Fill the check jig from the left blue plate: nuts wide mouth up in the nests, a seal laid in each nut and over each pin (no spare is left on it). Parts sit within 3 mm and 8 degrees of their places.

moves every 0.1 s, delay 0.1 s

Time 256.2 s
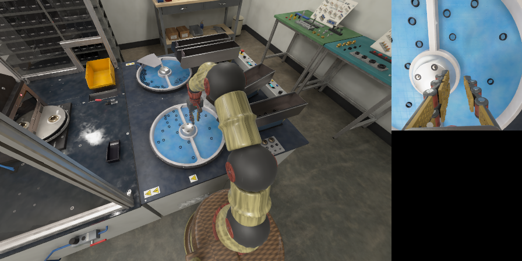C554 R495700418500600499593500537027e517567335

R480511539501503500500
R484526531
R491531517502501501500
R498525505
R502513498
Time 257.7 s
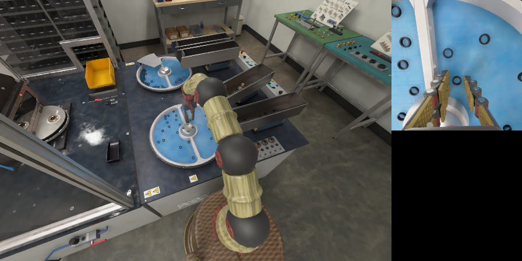C554 R486721434500600500595500533027e510590351

hold
R501500499500500500485
hold
hold
hold
hold
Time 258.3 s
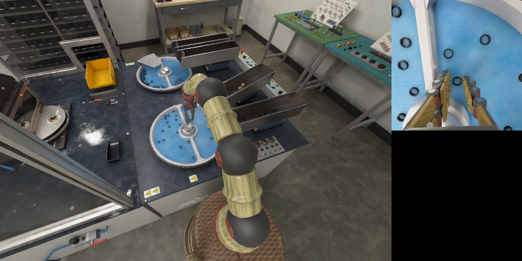C554 R486721435500600500594500533020e511591351

hold
R502497499
R501487499
R501476499
R500472499
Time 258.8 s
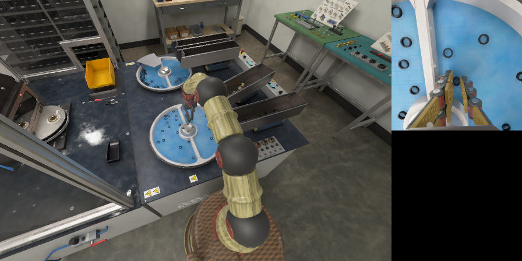C554 R486718434500600500595500533013e511589350

R501477498
R501487499
R501495500
hold
hold
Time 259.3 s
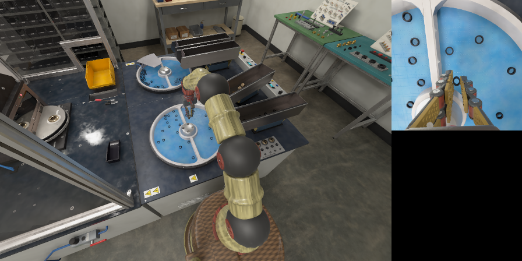C554 R486711434500600500595500533013e511584348

hold
hold
R502498498
hold
hold
hold
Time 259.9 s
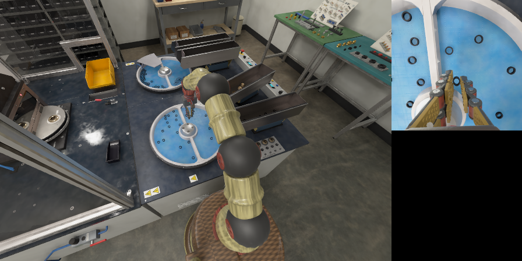C554 R487711434500600500595500533013e511584348

R502484496
R505473490
R514475476500499500500
R522488459499497500500
R525495453500496500500
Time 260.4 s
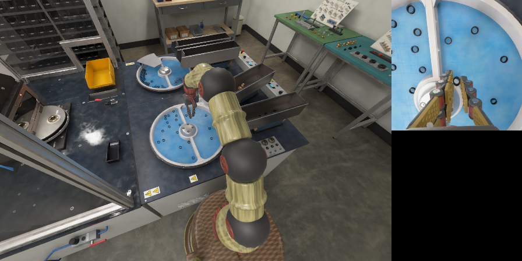C554 R491703427500600500594500534013e514576343

R525497453500497500500
R525499452499497500500
R525499453499497500500
R524498453499497500500
R524498452499497499500
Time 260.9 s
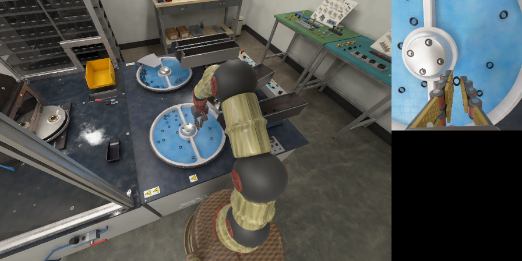C554 R503702401500600501592500540013e521561328

R525498451499497499500
R525498452499496500500
R526498453499496500500
R528499454499497499500
R531499457499497499500
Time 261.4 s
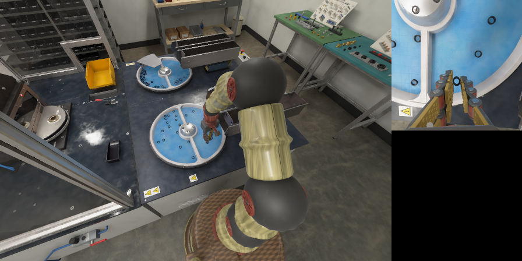C554 R517702376500600501589500546013e527551312

R535500461499497500500
R540501467499496500500
R545502473499496499500
R549503482499496499500
R551504489499496499500
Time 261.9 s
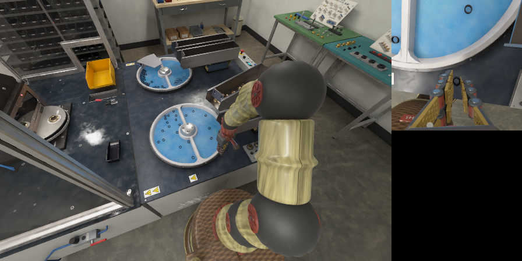C554 R538703358500600501586500552013e536546301

R553504497499496499500
R553505504499497499500
R553505509500497499500
R553505511500497499500
R552505511500497498500
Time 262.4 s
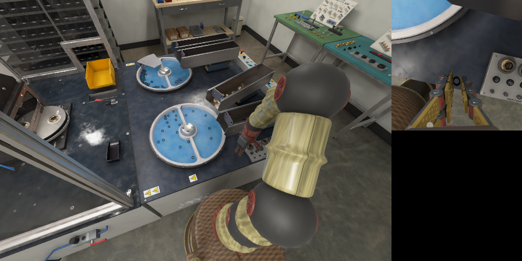C554 R566707358498600500582501557013e548549304

R552505511500497498500
R552504512500497498500
R552504512500497499500
R551505512500496499500
R552505512501496498500
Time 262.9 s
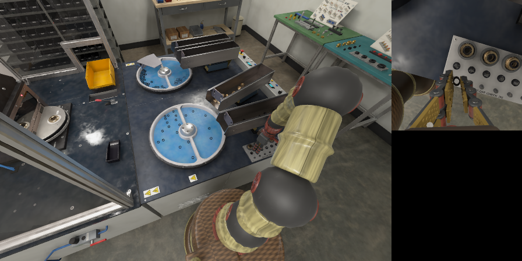C554 R594710364498600499578502562013e563555310

R552505512501497498500
R552505511500497499500
R552505512500497499500
R552505512501497498500
R549505511501497498500
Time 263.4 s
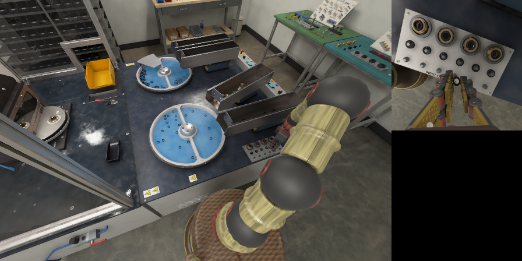C554 R622714370499600500574501567013e578564316

R544506510500497499500
R528510506
R511514502
R500509500
hold
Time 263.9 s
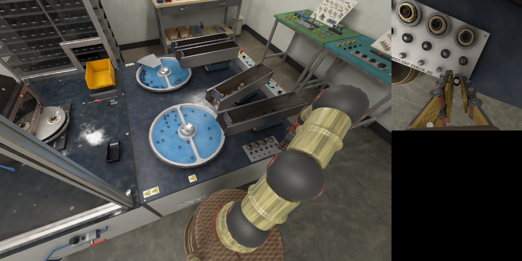C554 R636720373499600499572501569013e589574320

hold
hold
hold
hold
hold
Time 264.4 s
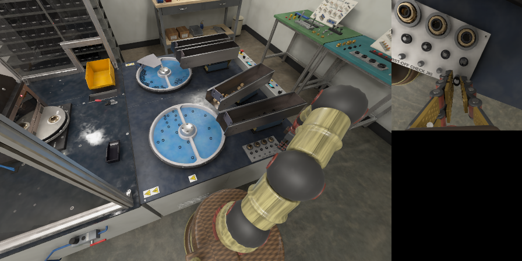C554 R637720374500600500572500569013e589574320

R499499499
hold
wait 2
R499500500
R499503500
R499505499
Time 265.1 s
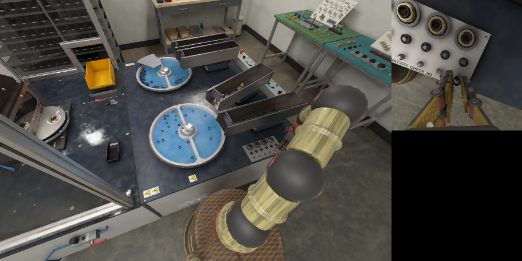C554 R637721374500600500572500569013e589574320

R500505499501500500509
hold
R500503499
hold
hold
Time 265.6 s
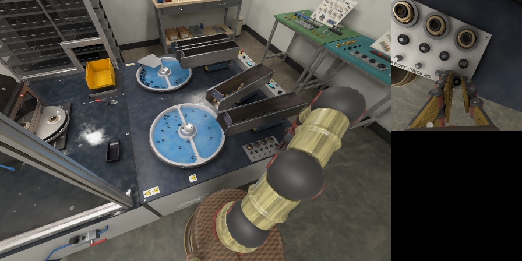C554 R637723374500600500572500569018e590576321

R499497498
hold
hold
hold
R499483499
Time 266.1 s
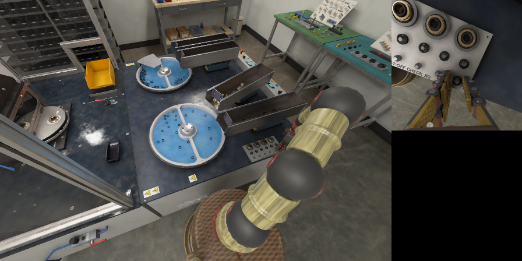C554 R637723374500600500572500569022e590576321

R494469498500500500505
R478468495
R460477489499501500500
R450485488499502500500
R447491488500502500500
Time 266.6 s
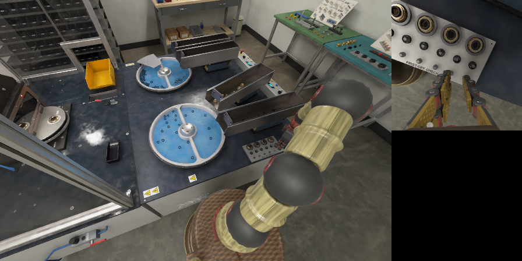C554 R627712372500600500572500569022e581566316

R447495487
R448494487500501501500
R447493486500502501500
R446493487500502501500
R446493487
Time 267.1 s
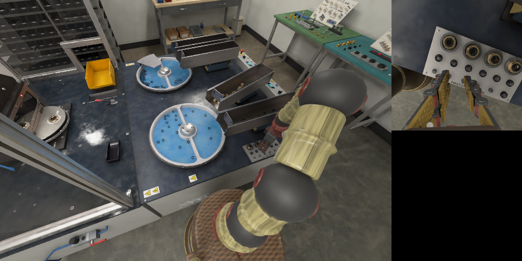C554 R599709366501600500575499566027e566556311

R447494487500501501500
R447494487500502501500
R447494487499502501500
R447493487500502501500
R446493488
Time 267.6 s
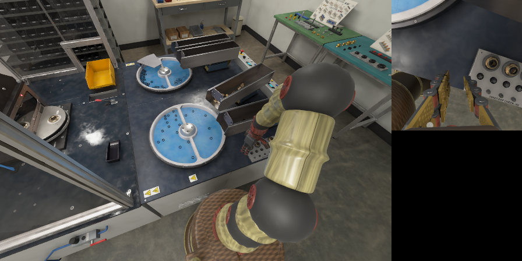C554 R570706360501600500577499564027e551550305

R445494490500502502500
R446495494
R446495499500502501500
R446495504500502501500
R446496510
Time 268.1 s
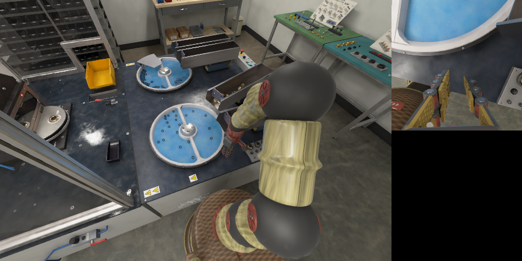C554 R541704356502600500579499561027e538546300

R448497515500502502500
R450498521
R451499526500502502500
R454500529
R456500532500502502500
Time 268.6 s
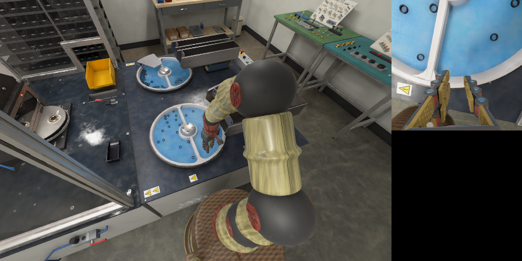C554 R513703365502600500581499559027e526548306

R457500534
R458500535501502501500
R458500536
R458500536501501501500
R459501536500502501500
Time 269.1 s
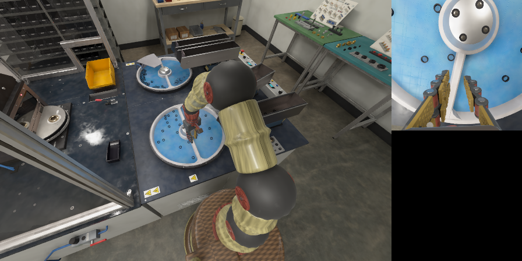C554 R490704383501600500583499556027e514556318

R459501535
R459500535501501501500
R459500534501502501500
R460500534
R460502534501502501500
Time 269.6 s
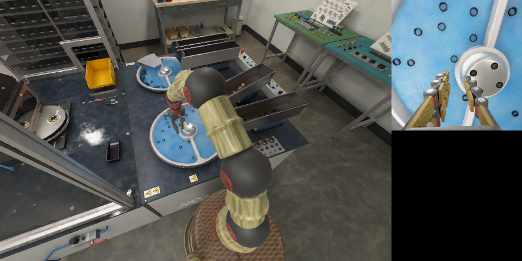C554 R467705403501600499584499554027e502568330

R462508533
R467516528501501501500
R480523517
R494524506
R501514500
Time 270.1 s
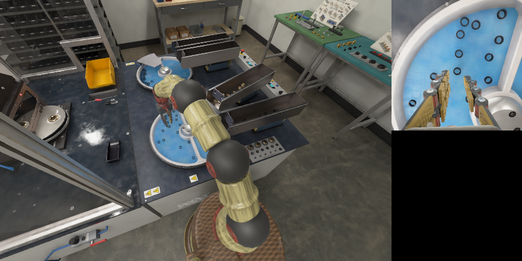C554 R449712418501600499586499552027e492585340

hold
hold
hold
hold
R501499500
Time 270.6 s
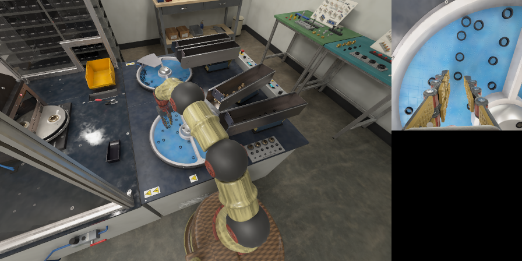C554 R448716418500600500586500552027e491587342

R502499500
hold
hold
hold
R502503501
R503509502
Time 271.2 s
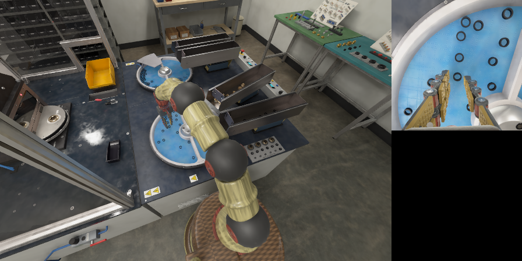C554 R448716418500600500586500552027e491588342

R503511501
R502508499
R501502499
R501499499
hold
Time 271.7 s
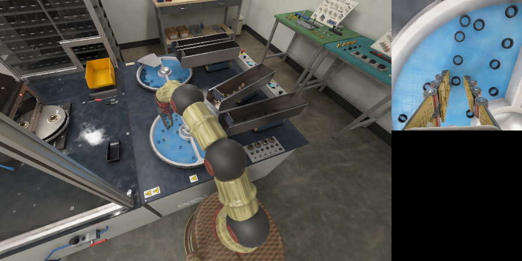C554 R449721419500600500586500552027e491591343

R501499499500500500485
hold
hold
hold
hold
